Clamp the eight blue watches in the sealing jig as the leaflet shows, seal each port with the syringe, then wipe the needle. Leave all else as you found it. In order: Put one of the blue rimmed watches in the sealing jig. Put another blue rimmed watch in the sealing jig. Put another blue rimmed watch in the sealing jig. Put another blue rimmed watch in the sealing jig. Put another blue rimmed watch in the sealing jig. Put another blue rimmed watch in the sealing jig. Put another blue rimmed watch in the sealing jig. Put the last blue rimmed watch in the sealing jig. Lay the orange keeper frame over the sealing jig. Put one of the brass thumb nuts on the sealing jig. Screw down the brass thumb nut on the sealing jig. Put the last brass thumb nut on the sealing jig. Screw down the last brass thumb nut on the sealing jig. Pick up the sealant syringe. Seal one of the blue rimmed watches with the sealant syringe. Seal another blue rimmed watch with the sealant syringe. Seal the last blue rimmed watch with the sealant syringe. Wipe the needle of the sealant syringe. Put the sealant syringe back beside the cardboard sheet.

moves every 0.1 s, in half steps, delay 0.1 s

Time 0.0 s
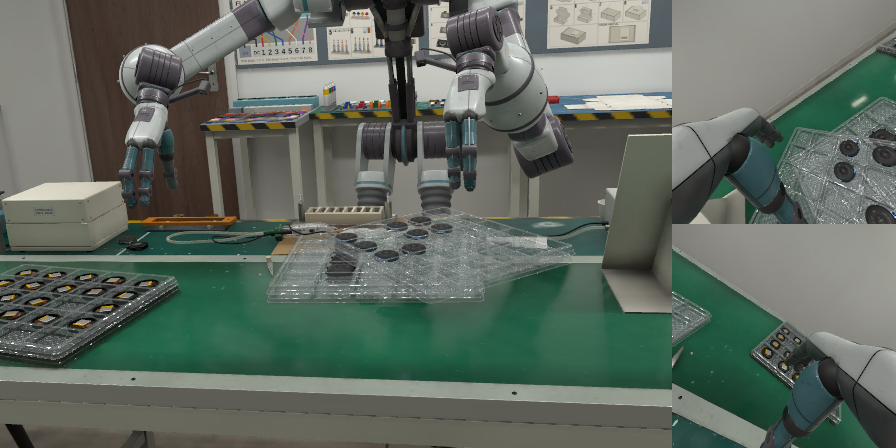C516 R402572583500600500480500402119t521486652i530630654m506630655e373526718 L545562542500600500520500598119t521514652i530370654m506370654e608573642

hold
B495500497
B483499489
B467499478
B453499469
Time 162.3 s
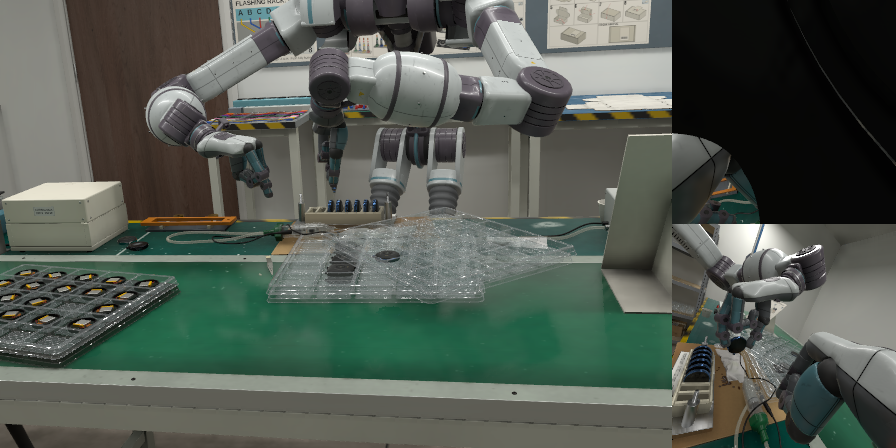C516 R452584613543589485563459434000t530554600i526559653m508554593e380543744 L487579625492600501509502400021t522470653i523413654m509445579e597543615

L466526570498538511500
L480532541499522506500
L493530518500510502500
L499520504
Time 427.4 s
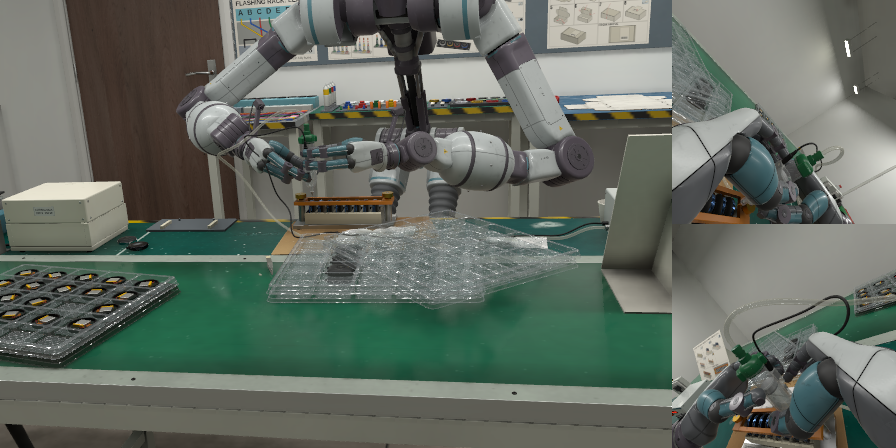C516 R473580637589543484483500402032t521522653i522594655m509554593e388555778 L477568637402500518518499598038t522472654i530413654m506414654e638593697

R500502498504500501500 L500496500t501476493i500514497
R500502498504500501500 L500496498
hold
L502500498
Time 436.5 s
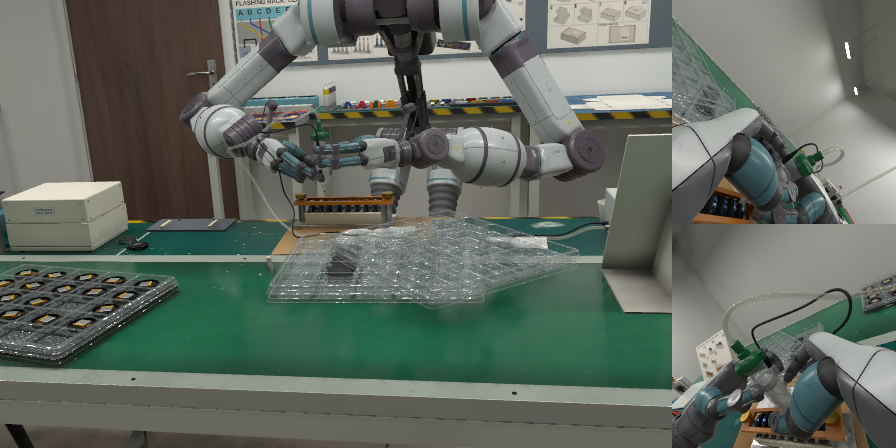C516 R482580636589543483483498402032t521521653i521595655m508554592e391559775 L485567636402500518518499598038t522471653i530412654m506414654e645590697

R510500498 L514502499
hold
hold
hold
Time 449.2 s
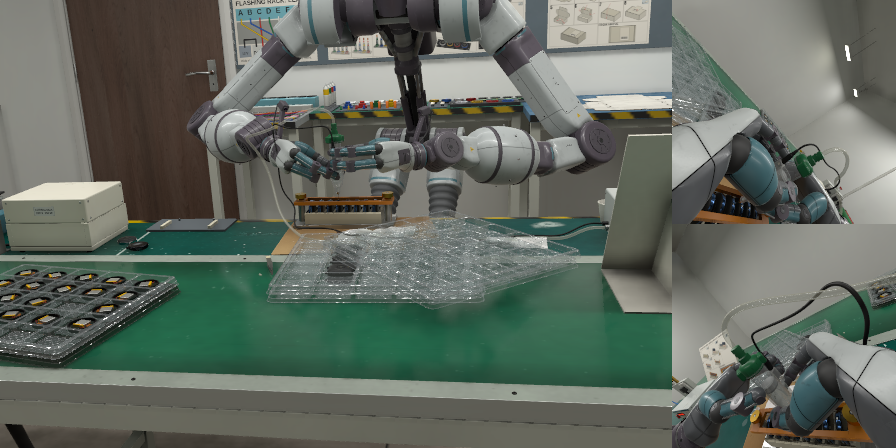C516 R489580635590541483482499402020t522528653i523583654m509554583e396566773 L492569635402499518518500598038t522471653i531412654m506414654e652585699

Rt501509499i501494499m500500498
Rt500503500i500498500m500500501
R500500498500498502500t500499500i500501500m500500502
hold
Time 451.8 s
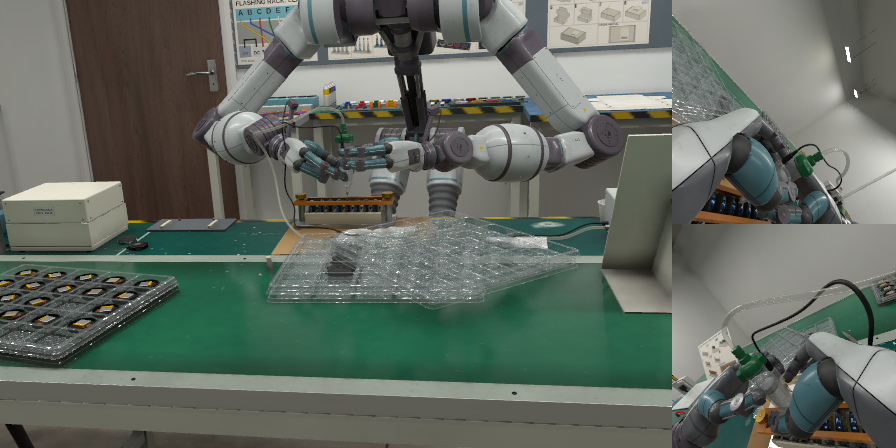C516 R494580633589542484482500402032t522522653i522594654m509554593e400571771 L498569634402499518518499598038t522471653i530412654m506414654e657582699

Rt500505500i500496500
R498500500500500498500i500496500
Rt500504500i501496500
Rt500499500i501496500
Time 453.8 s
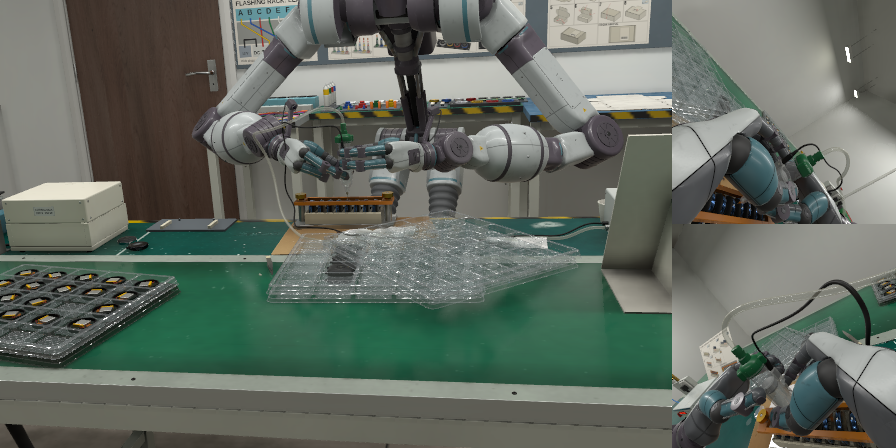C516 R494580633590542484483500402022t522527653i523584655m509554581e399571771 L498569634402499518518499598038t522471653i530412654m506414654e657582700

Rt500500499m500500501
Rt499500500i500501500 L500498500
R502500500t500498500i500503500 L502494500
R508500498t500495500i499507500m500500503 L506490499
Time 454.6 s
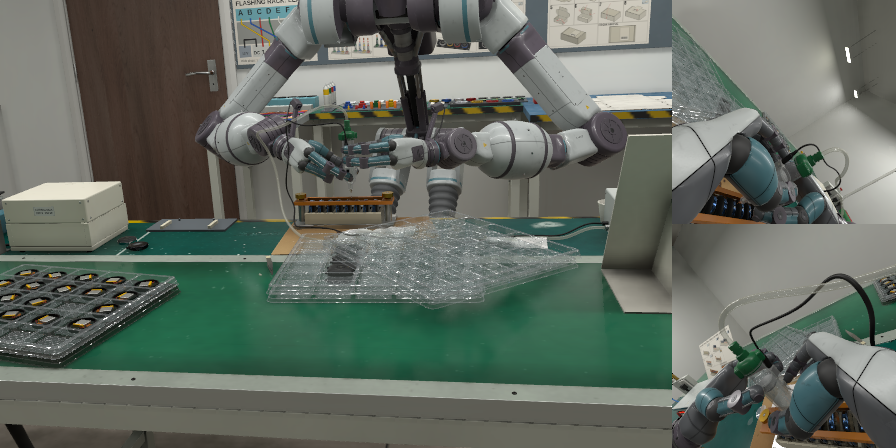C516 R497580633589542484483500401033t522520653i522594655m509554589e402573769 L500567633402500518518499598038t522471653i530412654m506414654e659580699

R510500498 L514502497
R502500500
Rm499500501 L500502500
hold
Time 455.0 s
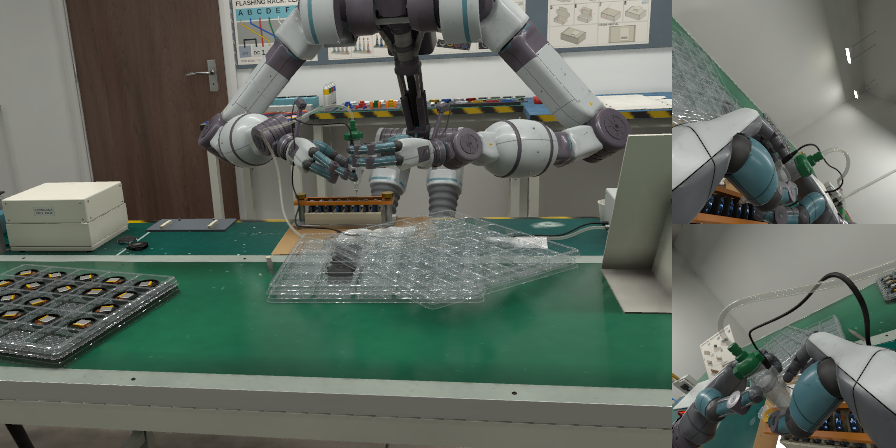C516 R499580632589542484483500401032t522521653i522594655m509554592e404575769 L503567633402500518518499598038t522471653i530412654m506414654e662578700

Rm500500501
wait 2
R502500498500500502500 L502502498
L502504498
L502506498
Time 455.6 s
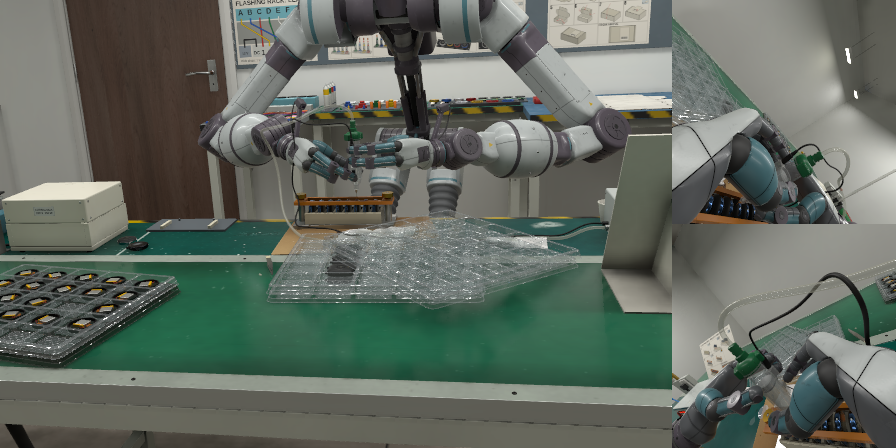C516 R499580632589542484483500401032t522521653i522594655m509554593e404575768 L503568633402499518518499598038t522471653i530412654m506414654e662578700

L500506500
hold
L500504500
L500504500
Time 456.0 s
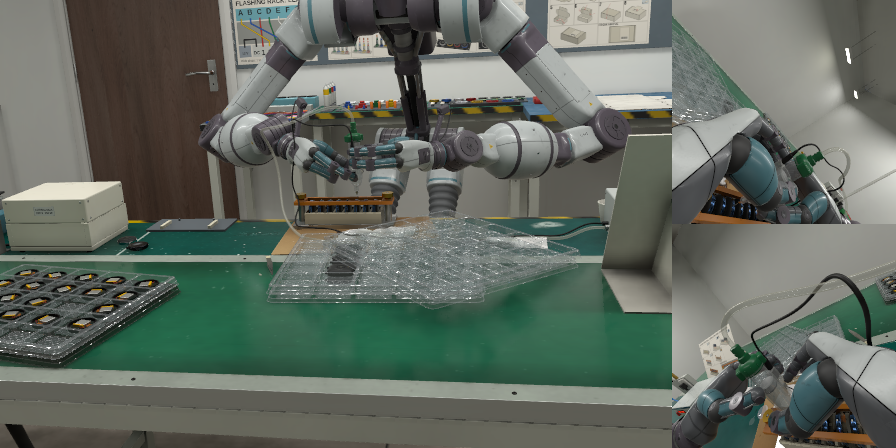C516 R499580632589543484483500401032t522521653i522594655m509554593e404575768 L503569632402499518518499598038t522471653i530412654m506414654e662578700

hold
hold
R498502500 L500498500
R498502500502500500500 L500496500t500477494
hold
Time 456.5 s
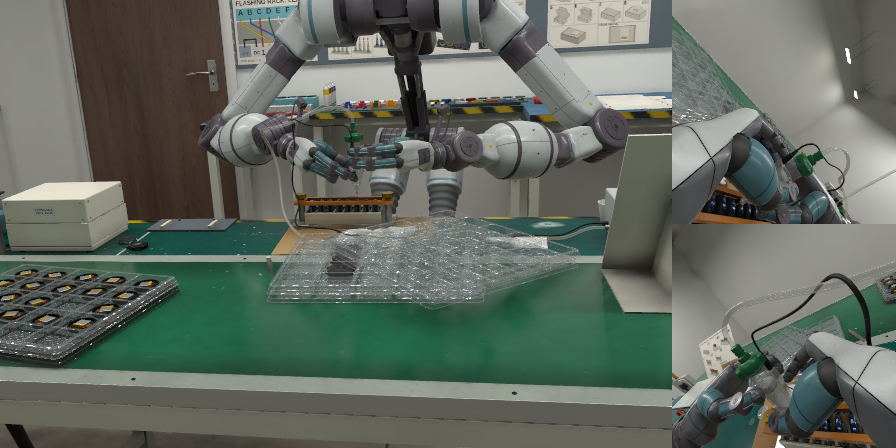C516 R499580632589543484483500401032t522521653i522594655m509554593e404575768 L503569633402499518518499598038t522471653i530412654m506414654e662578700

R500500500
L500500500
L500502500
L498504500
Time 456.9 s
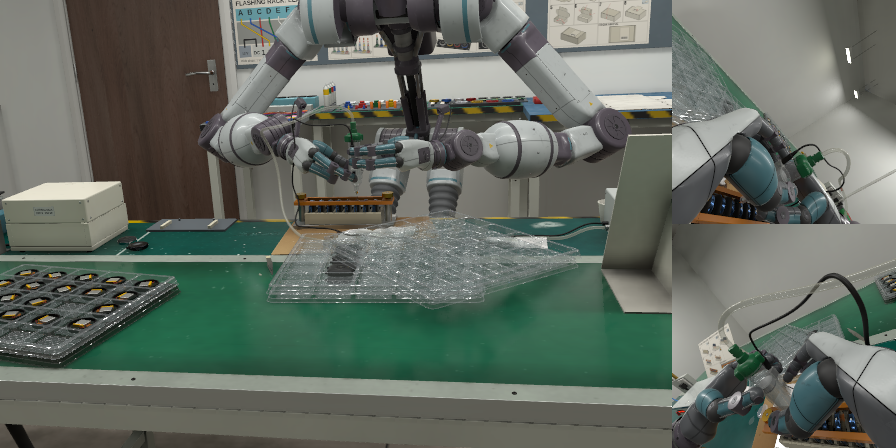C516 R499580632589543485483501401032t522521653i522594655m509554593e404575768 L503568632402500518518499598038t521471653i530412654m506414654e662578700

L498504500
L500504500
hold
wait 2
R500502500498500500500 L500500500
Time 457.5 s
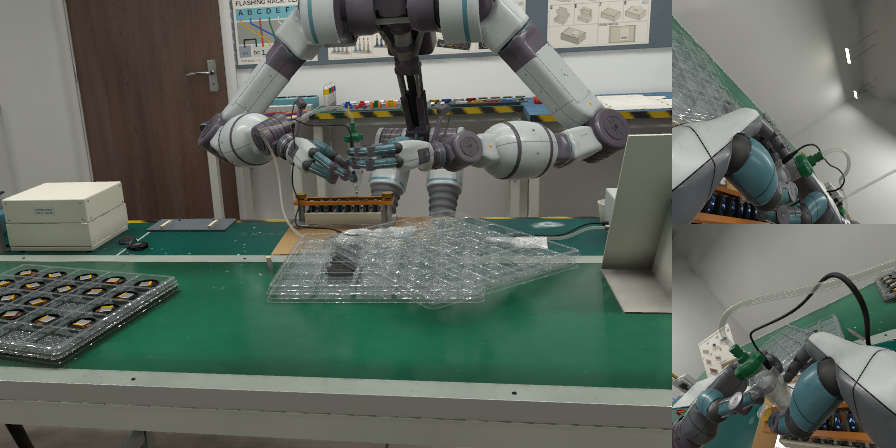C516 R499580632589543485483501401032t522521653i522594655m509554593e404575768 L503569633402499518518500598038t521471653i530412654m506414654e662578700

L500498500
R498500500498500498500 L500496500
hold
L498500502
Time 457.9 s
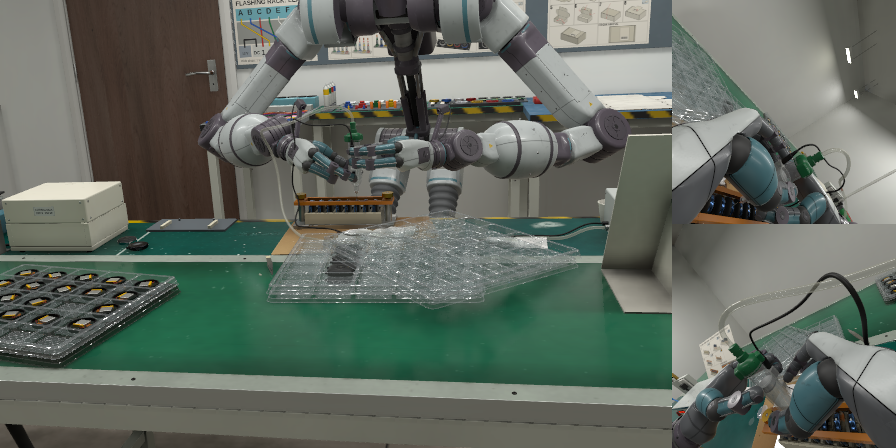C516 R499580632589542484483499401032t522521653i522594655m509554593e404575769 L503568632402500518518499598038t521471653i530412654m506414654e662578700

L498504502
hold
L500504500
hold
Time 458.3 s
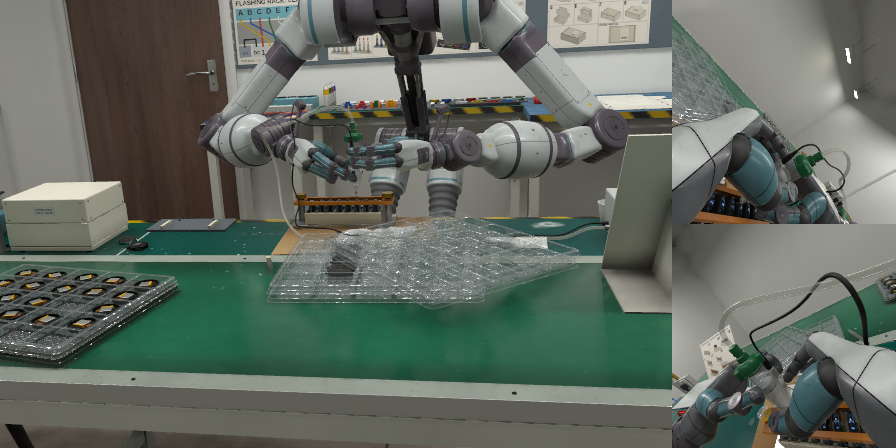C516 R499580632589542484483499401032t522521653i522594655m509554593e404575769 L503568633402499518518499598038t521471653i530412654m506414654e662578700

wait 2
L500500500
L502496500
L502494500
hold
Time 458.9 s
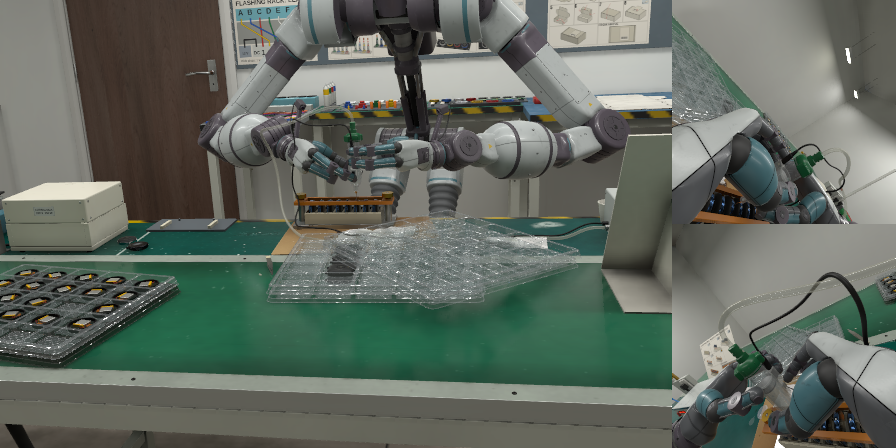C516 R499580632589542484483499401032t522521653i522594655m509554593e404575769 L503568633402500518518499598038t521471653i530412654m506414654e662578700

L500496500
hold
hold
hold
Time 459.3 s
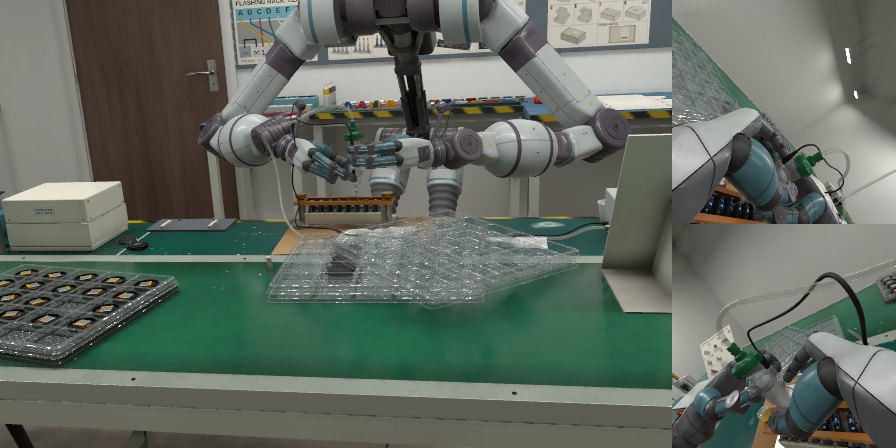C516 R499580632589542484483499401032t522521653i522594655m509554593e404575769 L503567633402500518518499598038t521471653i530412654m506414654e662578700

R502500500 L500502500t503477495i500515497m500508498
R502498500 L500504500
L500506500
R500498500
L500504500
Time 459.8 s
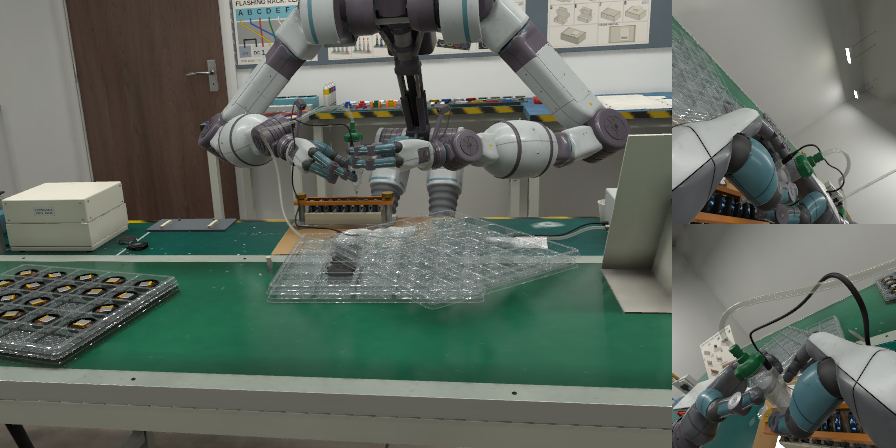C516 R499580632589542484483499401032t522521653i522594655m509554593e404575769 L503568633402499518518499598038t521472653i530413654m506414654e662578700

L500504500
hold
hold
hold
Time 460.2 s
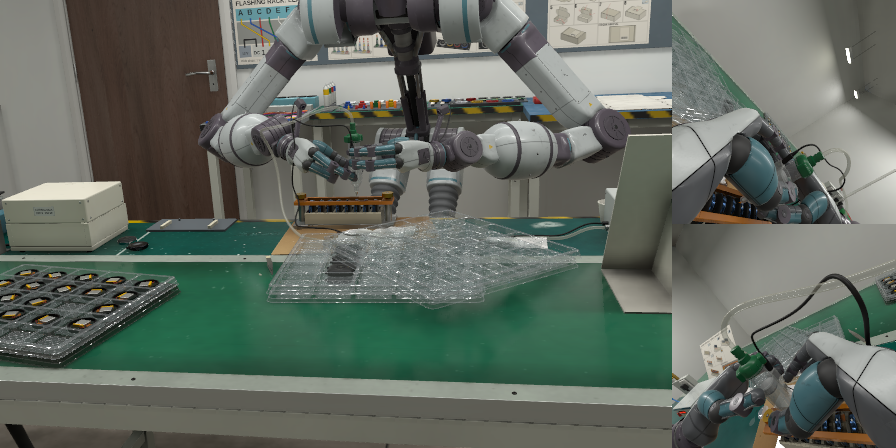C516 R499580632589542484483499401032t522521653i522594655m509554593e404575769 L503569633402499518518499598038t522472653i530413655m506414654e662578700

Rt500504500i500497500 L500502500
R500500500500500498500t499505500i500495500
Rt499505500
Rt500505500i501495500
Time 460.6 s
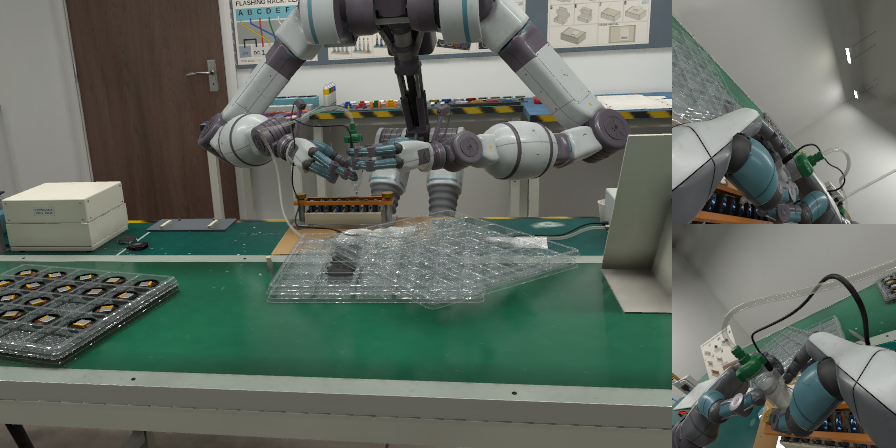C516 R499580632590541484483499401027t521524653i522591655m509554593e404575769 L503569633402499518518499598038t522471653i530412655m506414654e662578700

Rt500499500i501495500
Rt500502500i500499500
Rt500505499i500497499m500500498 L500502500
Rt501510498i501493498m500499496
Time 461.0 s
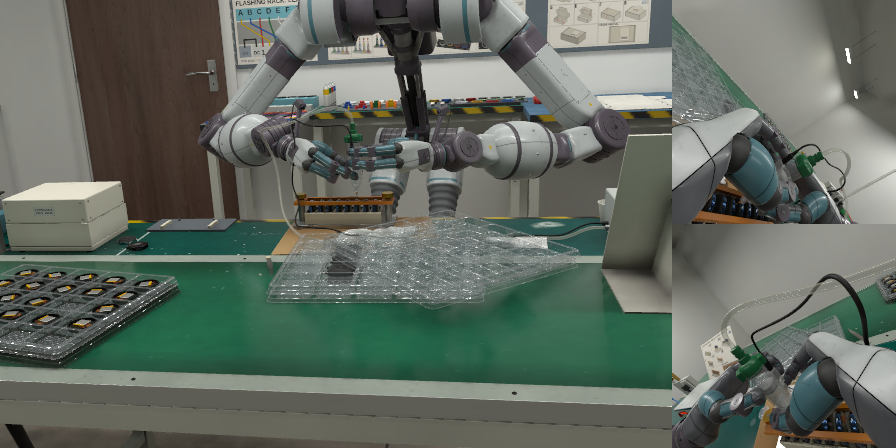C516 R499580632590541484483499401025t521525654i523587655m509554593e404575769 L503569633402499518518499598038t522471653i530412655m506414654e662578700

Rt501512498i501491498
Rt501513498i501491499m500500496
Rm500500496
Rm500500496
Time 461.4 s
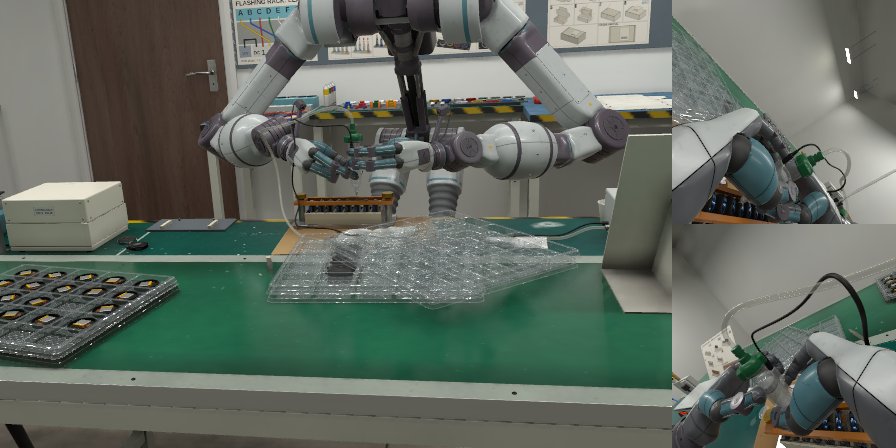C516 R499580633590541484483499401020t522528653i523583654m509554588e404575769 L503569633402499518518500598038t522471653i530412655m506414654e662578700

Rm500500496
Rt501511498m500500496
Ri501494498m500500496
Rt501510498m500500496
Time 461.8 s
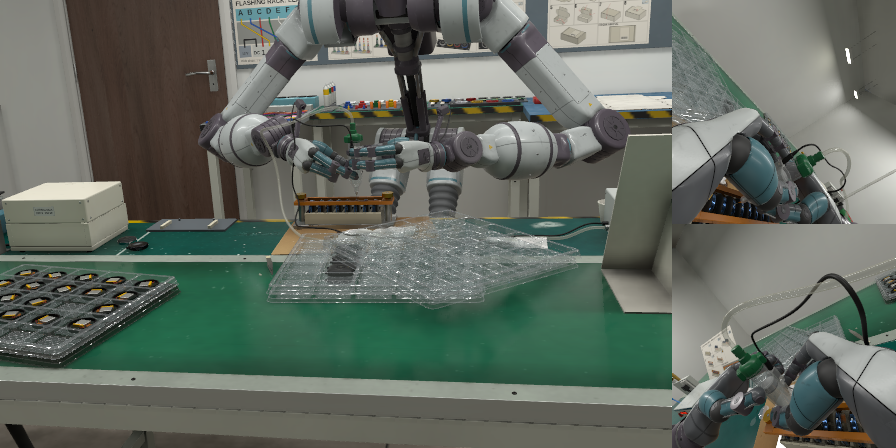C516 R499580633590541484483499402020t522528653i523583654m509554583e404575769 L503569633402499518518500598038t522471653i530412655m506414654e662578700

Ri501495499m500501497
Rt500508498m500501499
R500500498500500502500t500502500i500498500m500500501
Rt500499500i499500500m500499502
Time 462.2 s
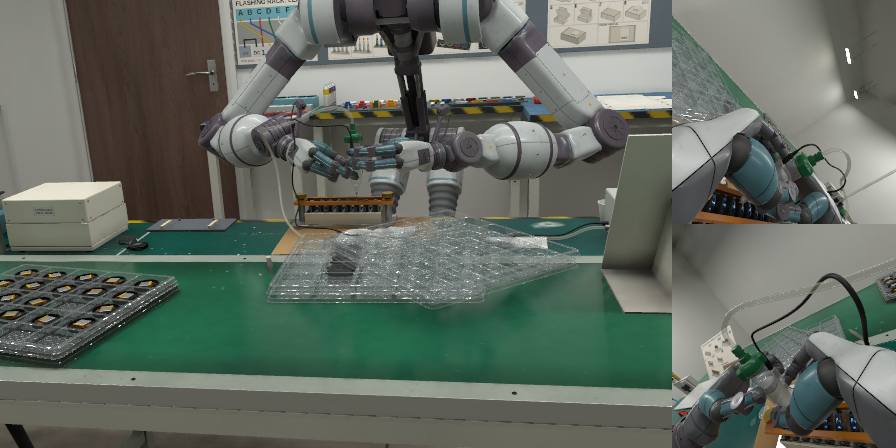C516 R499580633589542484483499402021t522528653i523584654m509554580e404575769 L503569633402499518518500598038t522471653i530412655m506414654e662578700

Ri500501500
Rt500500499
Rt500500499i500501500 L500498500
Rt500498500i499503500 L500494500
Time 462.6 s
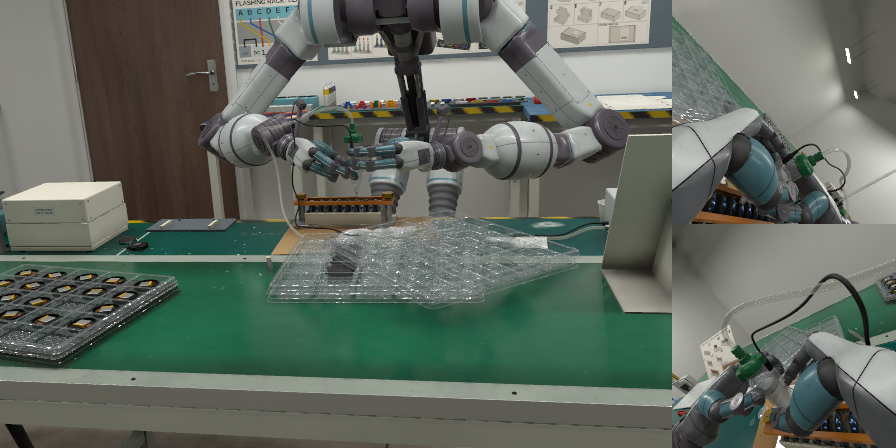C516 R499580632589542484483499402024t522525653i523585654m509553581e404575769 L503569633402499518518499598038t522471653i530412655m506414654e662578700

R508500498t500495501i499508500m500500503 L504492499
R514500497t500495500m500500507 L510490498
R522500497t500498500i499505500m500500508 L520494496
R524500497500500502500m500501507 L523498495
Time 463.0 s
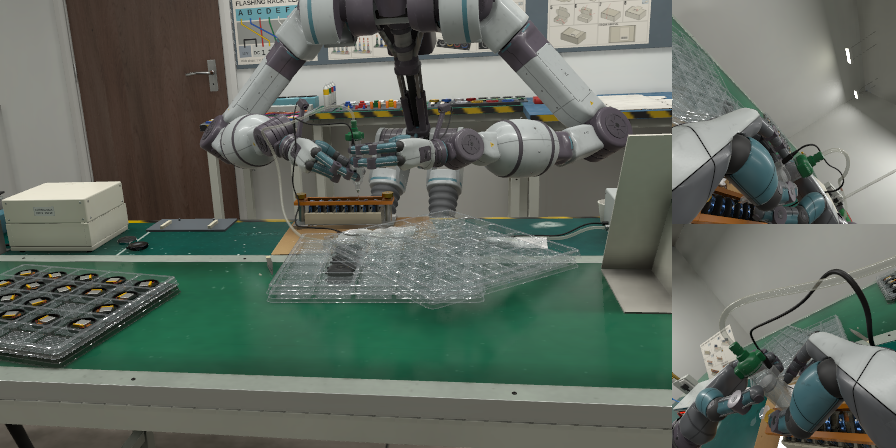C516 R501580632589542484483499401031t521521653i522592654m509553586e405577768 L504567632402500518518499598038t522471653i530412655m506414654e663577700

R518500496t500501500i500501500m500501505 L522500496
R510500498 L514500497
hold
L500502500
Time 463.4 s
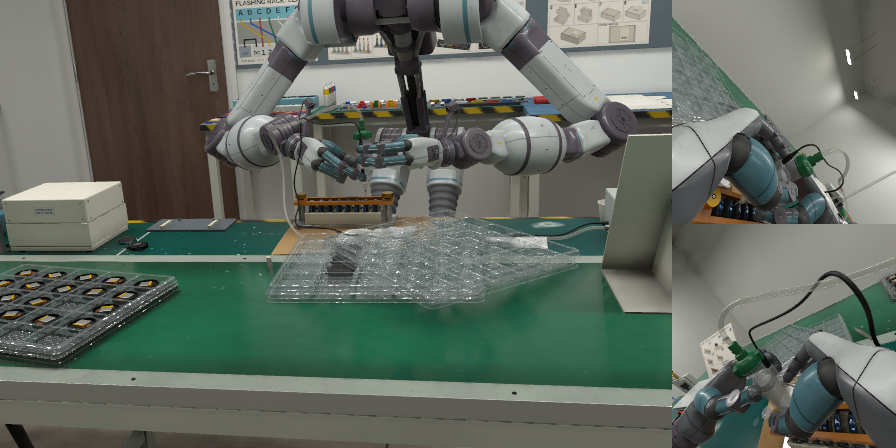C516 R504580631589543484483499401032t521521653i522594654m509554592e408579766 L508567632402500518518499598038t522471653i530412655m506414654e666574700

hold
hold
hold
hold
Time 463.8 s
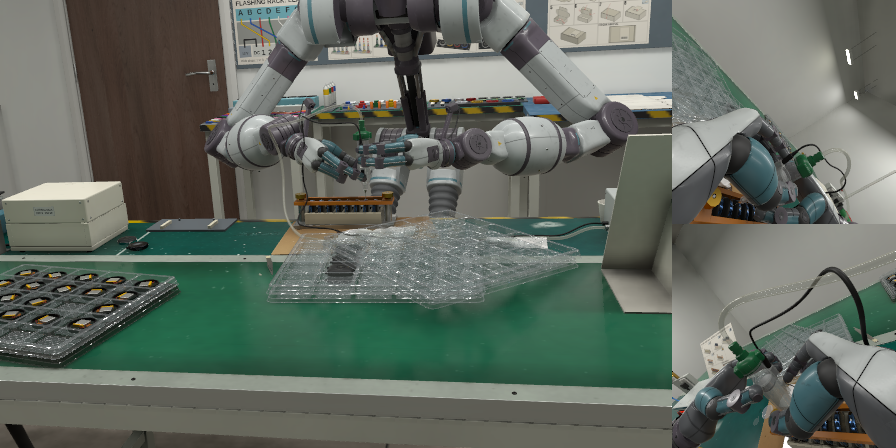C516 R504580631589543484483499401032t521521653i522594654m509554593e408579767 L508568632402499518518499598038t522471653i530412655m506414654e666574700

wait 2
L500502502
R502500502
L502504502
R500500502500500498500 L502504500
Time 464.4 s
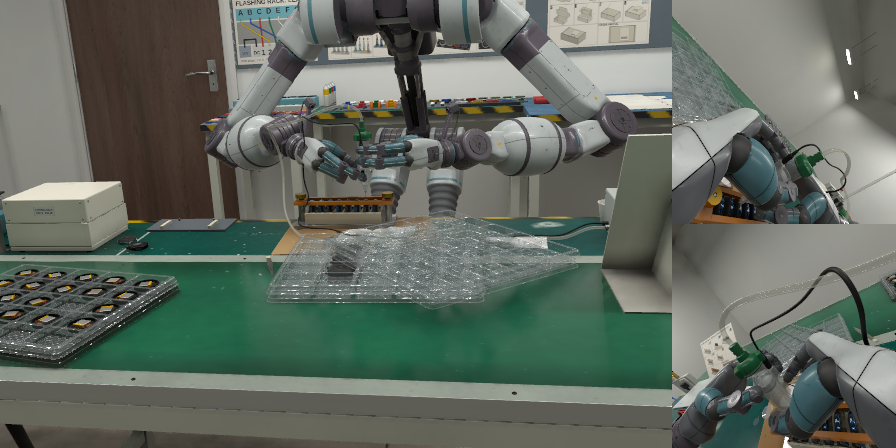C516 R505580632589543484483499401032t521521653i522594654m509554593e408580767 L508568632402499518518499598038t522471653i530412655m506414654e666574701

R500500500 L500506500
R500500500 L500504500
L500504500
hold
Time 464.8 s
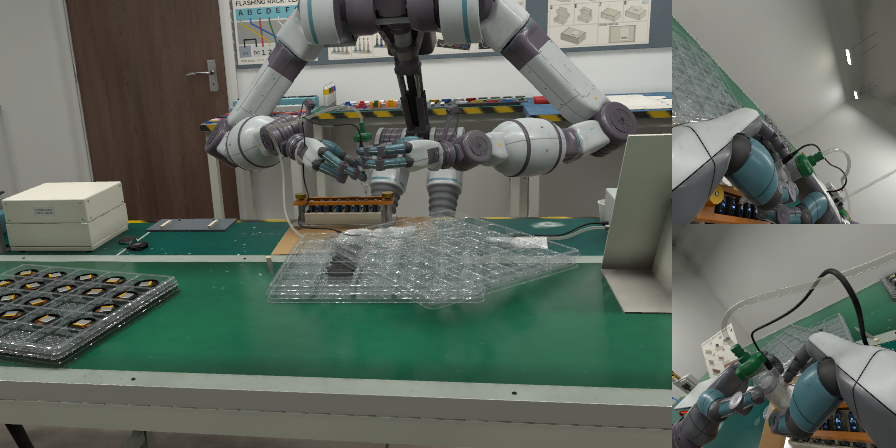C516 R505580632589542484483499401032t521521653i522594654m509554593e409580767 L508569632402499518518499598038t522471653i530412655m506414654e666574701

hold
hold
R500502500502500502500 L500498500
R500502498 L500496500
R500500498502500502500
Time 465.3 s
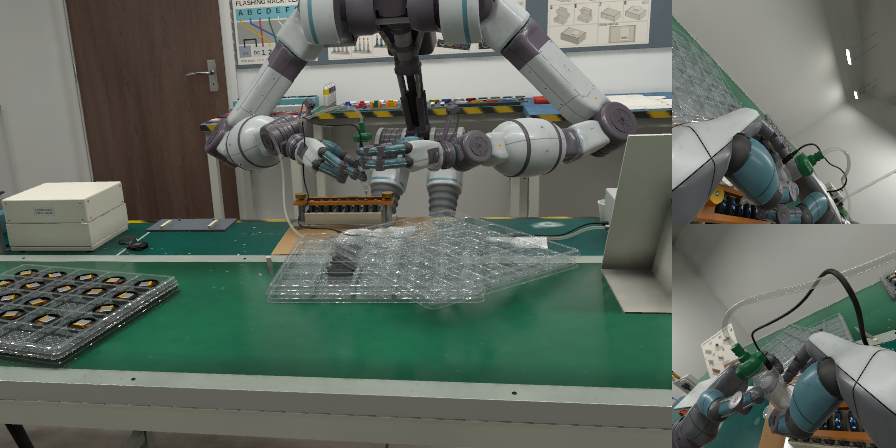C516 R505580632589543484483500401032t521521653i522594654m509554593e408580767 L508569632402499518518499598038t523471653i530412655m506414654e666574701

L500498498
L500500498
L500502500
L500504500
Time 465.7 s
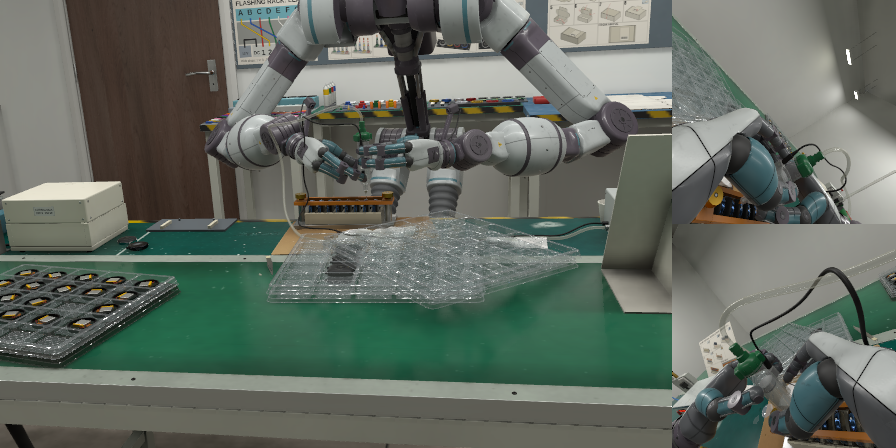C516 R505580632589543485483501401032t521521653i522594654m509554593e409580766 L508568632402499518518499598038t522471653i530412655m506414654e666574701

L500504500
hold
hold
R500502500 L500500500
L500496500
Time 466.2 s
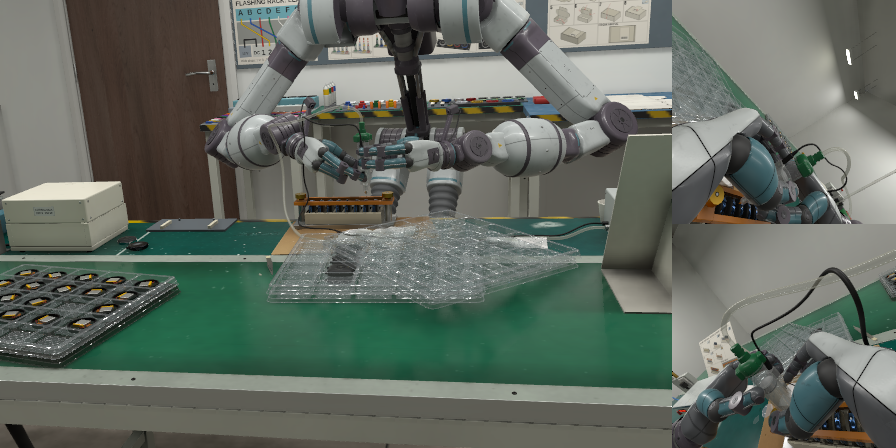C516 R505580632589543485483501401032t521521653i522594654m509554593e409580766 L508569632402499518518499598038t522471653i530412655m506414654e666574701

hold
hold
L500500498
L500502498
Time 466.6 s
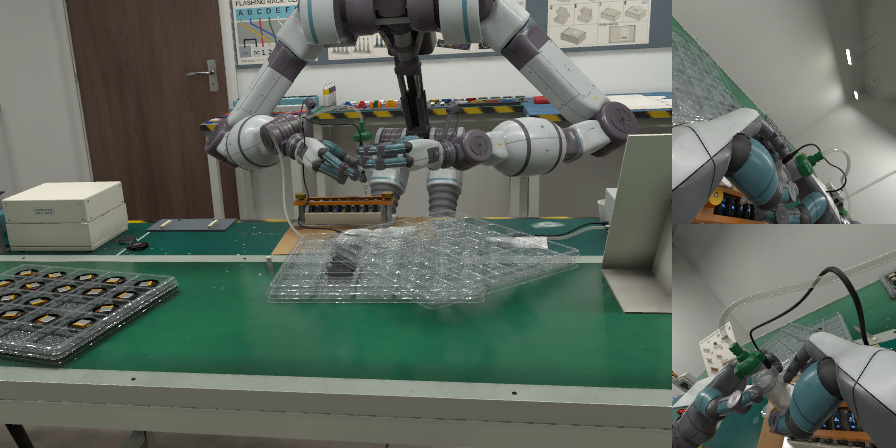C516 R505580632589543485483501401032t521521653i522594654m509554593e409580766 L508568632402500518518499598038t522471653i530412655m506414654e666574701

L500504500
L500506502
hold
hold
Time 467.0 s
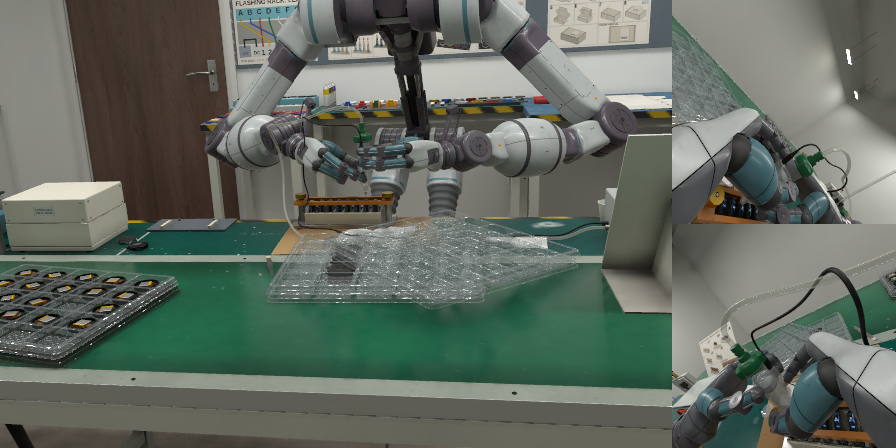C516 R505580632589543485483501401032t521521653i522594654m509554593e409580766 L508569632402499518518499598038t522471653i530412655m506414654e666574701

Lt501477494
hold
R500500498t500502500i500499500
R498500498500500498500t500505500i500496500
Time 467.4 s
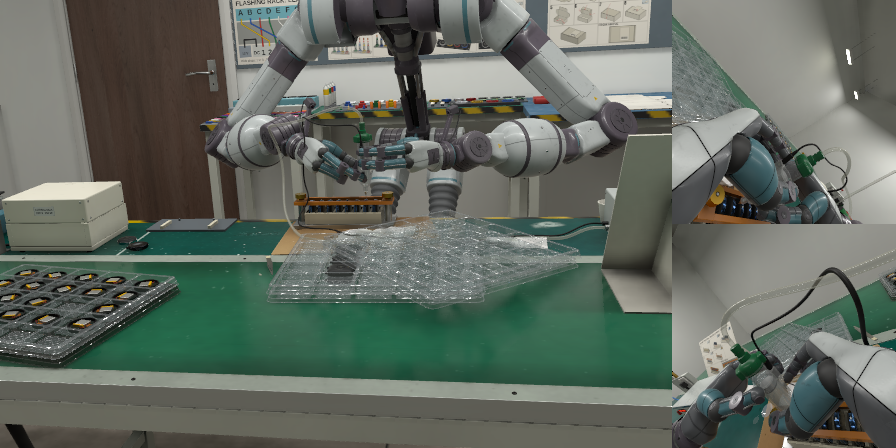C516 R505580632589543485483501401032t521521653i522594654m509554593e409580766 L508569632402499518518499598038t522471653i530412655m506414654e666574701

hold
Rt500504500i501496500
Rt500499500i501496500
hold
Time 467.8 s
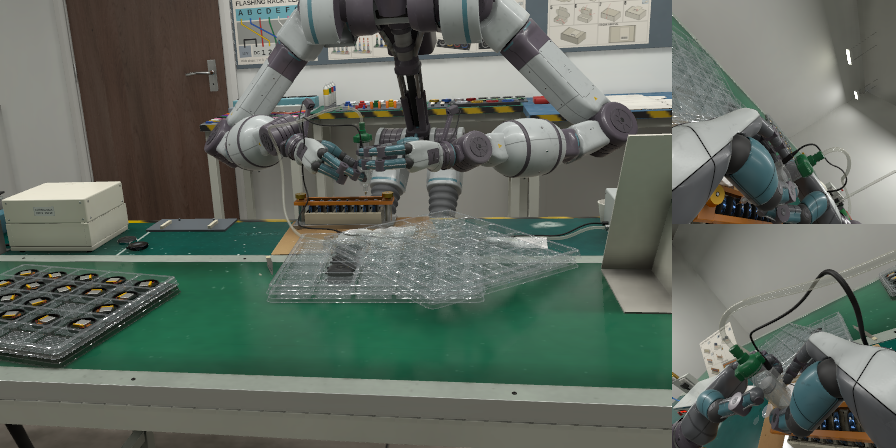C516 R504580631589542485483501401026t522525653i522589654m509554593e408579766 L508569632402499518518499598038t522471653i530412655m506414654e666575701

Ri500497500
Rt500503500i499500500
Rt500507499i500496499m500500498
Rt500501500i500500501m499500500
Rt500502500i500500501
Rt500506499i500497499m500500499
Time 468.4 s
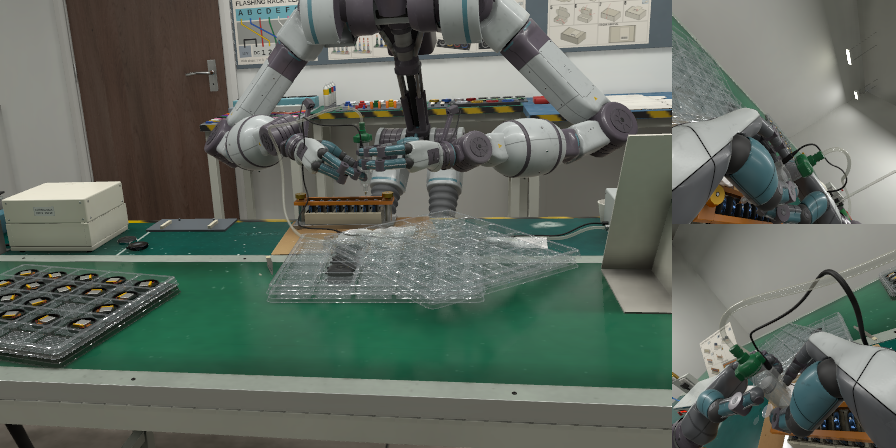C516 R504580632589543485483501401024t521526653i523586655m508554592e408579766 L508569632402499518518499598038t522471653i530412655m506414654e666575701

Rt501511499i501491498m500500496
Rt501512498i501490498
Rt501513498i501491498m500500496
Ri501491498m500500496
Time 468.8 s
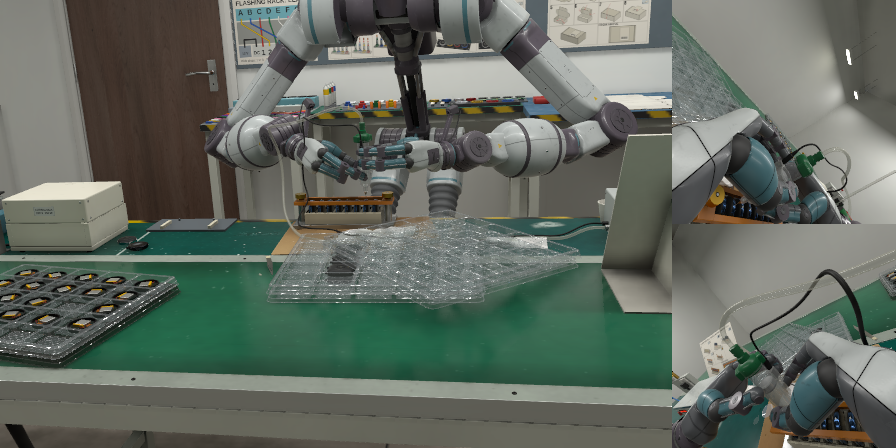C516 R504580632589543485483501401020t522528653i523583654m508554588e408579766 L508569632402499518518499598038t522471653i530412655m506414654e666575701

Rm500500496
Rm500500496
Rt501510499i501494499m500500498
Rt500503500i500498500m500500501
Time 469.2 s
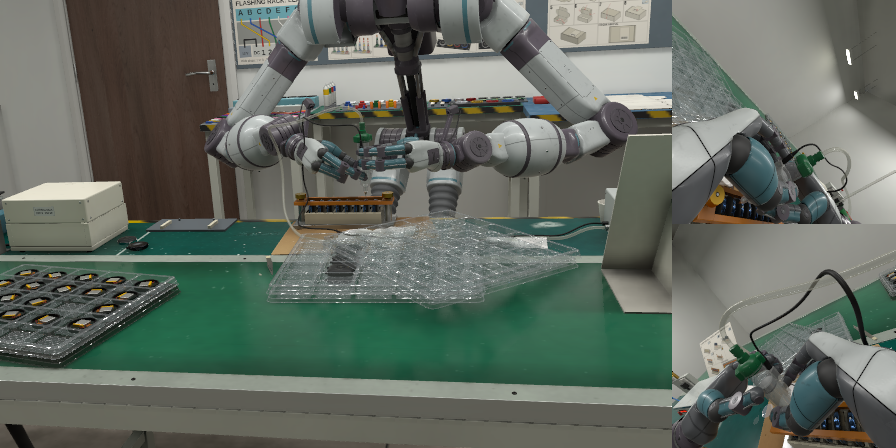C516 R504580632589543485483501401020t522528653i523583654m509554583e408579766 L508569632402499518518499598038t522471653i530412655m506414654e666575701

R500500500500500502500t500499500i500501500
Rm500500502
Rt500499500 L500500500t500477494
Ri500501500 L500498500
